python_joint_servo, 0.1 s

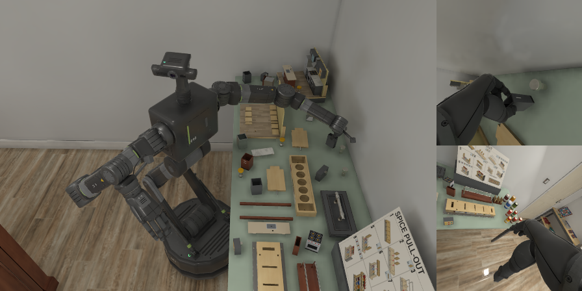R joints -44 88 91 107 92 -98 15, 337 -477 1222, 0 0 -100, 100 0 0, 96, tips 15 -12 123, 21 106 124, 4 106 125, -13 107 122, -28 104 102. L joints 77 51 -89 46 50 -87 75, 486 624 889, -35 6 -93, -15 -99 0, 7, tips 15 -31 124, 16 -63 125, 7 -44 66, -9 -40 58, -21 -40 53. Torso joints 321. Base. Camera 895 -770 2124, -49 53 -69, 76 65 -3
right.servo_j([-0.775, 1.531, 1.586, 1.871, 1.610, -1.706, 0.265])
right.gripper.move(0.096)
right.move_thumb(0.015, -0.012, 0.123)
right.move_index(0.021, 0.106, 0.124)
right.move_middle(0.004, 0.106, 0.125)
right.move_ring(-0.013, 0.107, 0.122)
right.move_little(-0.028, 0.104, 0.102)
left.servo_j([1.348, 0.886, -1.557, 0.795, 0.870, -1.520, 1.307])
left.gripper.move(0.007)
left.move_thumb(0.015, -0.031, 0.124)
left.move_index(0.016, -0.063, 0.125)
left.move_middle(0.007, -0.044, 0.066)
left.move_ring(-0.009, -0.040, 0.058)
left.move_little(-0.021, -0.040, 0.053)
torso.move(0.321)
base.move(0.000, 0.000, 0.000)

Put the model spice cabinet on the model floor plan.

left.servo_j([1.418, 1.010, -1.549, 1.121, 0.830, -1.591, 1.265])
left.gripper.move(0.000)
left.move_thumb(0.017, -0.050, 0.118)
left.move_index(0.019, -0.045, 0.119)
left.move_middle(0.007, -0.044, 0.063)
left.move_ring(-0.010, -0.041, 0.057)
left.move_little(-0.021, -0.041, 0.051)
